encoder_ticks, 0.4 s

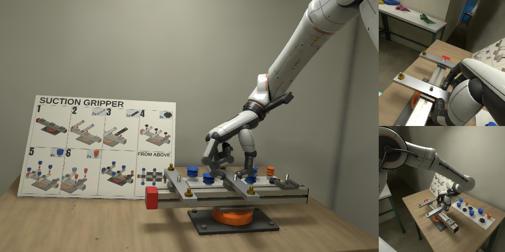R joints 26 33 93 11 93 -131, 546 -89 95, -28 15 -95, 41 91 2, 12, tips 24 43 154, 26 88 156, 9 64 89, -14 61 79, -31 59 72. Torso joints 535. Base. Camera -34 497 363, 78 -60 -16, -60 -80 6
2347,2420,3105,2170,3107,562,12,24,43,154,26,88,156,9,64,89,-14,61,79,-31,59,72,535,0,0,2048

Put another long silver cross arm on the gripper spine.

2346,2338,3205,2247,2971,526,13,24,42,154,25,90,156,9,64,89,-14,61,79,-30,59,73,535,0,0,2048
